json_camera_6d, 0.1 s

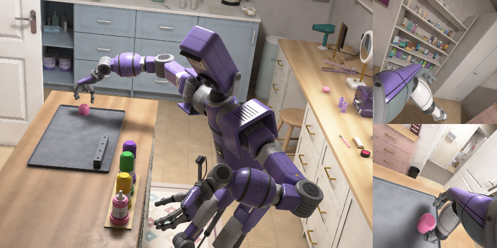R -505 -125 2457, -10 89 45, -92 -26 30, 69, tips 15 5 124, 24 89 125, 6 89 125, -10 40 66. L -79 261 1442, -94 32 10, -7 -47 88, 80, tips 15 0 125, 23 -94 126, 7 -94 125, -10 -40 66. Base. Camera 1155, 10 -88 -46
{"right": {"position": [-0.505, -0.125, 2.457], "rotation": [-0.386, 0.387, -0.838, -0.918, -0.256, 0.304], "gripper": 0.069, "thumb": [0.015, 0.005, 0.124], "index": [0.024, 0.089, 0.125], "middle": [0.006, 0.089, 0.125], "ring": [-0.010, 0.040, 0.066]}, "left": {"position": [-0.079, 0.261, 1.442], "rotation": [-0.327, -0.822, -0.466, -0.071, -0.471, 0.879], "gripper": 0.080, "thumb": [0.015, 0.000, 0.125], "index": [0.023, -0.094, 0.126], "middle": [0.007, -0.094, 0.125], "ring": [-0.010, -0.040, 0.066]}, "base": [0.000, 0.000, 0.000]}

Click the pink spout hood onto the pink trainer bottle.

{"right": {"position": [-0.508, -0.127, 2.464], "rotation": [-0.391, 0.386, -0.836, -0.915, -0.264, 0.306], "gripper": 0.069, "thumb": [0.015, 0.005, 0.124], "index": [0.024, 0.089, 0.125], "middle": [0.006, 0.090, 0.125], "ring": [-0.010, 0.040, 0.066]}, "left": {"position": [-0.079, 0.261, 1.442], "rotation": [-0.327, -0.822, -0.467, -0.071, -0.471, 0.879], "gripper": 0.080, "thumb": [0.015, 0.001, 0.124], "index": [0.023, -0.094, 0.125], "middle": [0.007, -0.095, 0.125], "ring": [-0.010, -0.040, 0.066]}, "base": [0.000, 0.000, 0.000]}
